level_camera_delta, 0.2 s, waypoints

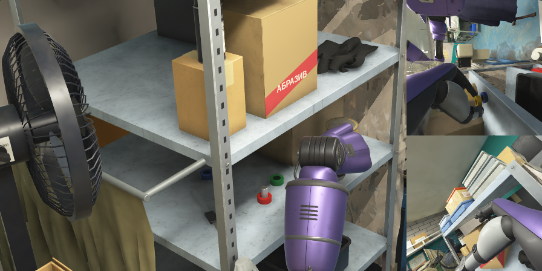R 433 460 1531, -69 2 -72, -66 -43 62, 168, tips 26 -18 216, 37 182 218, 7 183 219, -22 184 213, -49 181 180. L 266 991 1570, -30 64 71, -92 0 -39, 18, tips 27 -51 217, 27 -113 219, 11 -77 118, -17 -72 105, -38 -71 95. Camera 1040, -4 47 88, 100 8 0

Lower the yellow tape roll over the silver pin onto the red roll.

R500500500 L466488489500491500485t500497499i500503499m500500500r500500499l501500500
